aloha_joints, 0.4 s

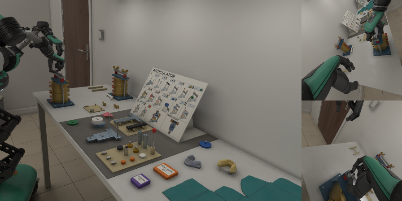R joints 146 20 -106 116 98 -46 45, 404 113 182, 3 -1 -100, 59 81 1, 9, tips 17 29 107, 19 63 108, 6 45 64, -10 42 58, -21 41 52. L joints 147 102 -89 123 111 -92 -1, 369 350 263, 0 -1 -100, -86 51 0, 36, tips 15 -21 124, 24 -72 125, 7 -73 125, -10 -40 66, -21 -39 59. Torso joints 155. Base. Camera 650 -1449 513, 22 93 -31, 98 -21 6
[2.559, 1.774, -1.562, 2.155, 1.939, -1.608, -0.023, 0.38, 0.015, -0.021, 0.124, 0.024, -0.072, 0.125, 0.007, -0.073, 0.125, -0.010, -0.040, 0.066, -0.021, -0.039, 0.059, 2.540, 0.357, -1.850, 2.025, 1.709, -0.802, 0.787, 0.10, 0.017, 0.029, 0.107, 0.019, 0.063, 0.108, 0.006, 0.045, 0.064, -0.010, 0.042, 0.058, -0.021, 0.041, 0.052, 0.155, 0.000, 0.000, 0.000]

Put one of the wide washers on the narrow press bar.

[2.559, 1.774, -1.562, 2.155, 1.939, -1.608, -0.023, 0.38, 0.015, -0.021, 0.124, 0.024, -0.072, 0.125, 0.007, -0.073, 0.125, -0.010, -0.040, 0.065, -0.021, -0.038, 0.059, 2.539, 0.356, -1.851, 2.024, 1.708, -0.802, 0.788, 0.21, 0.017, 0.021, 0.108, 0.017, 0.072, 0.107, 0.006, 0.044, 0.068, -0.010, 0.040, 0.061, -0.021, 0.039, 0.054, 0.155, 0.000, 0.000, 0.000]
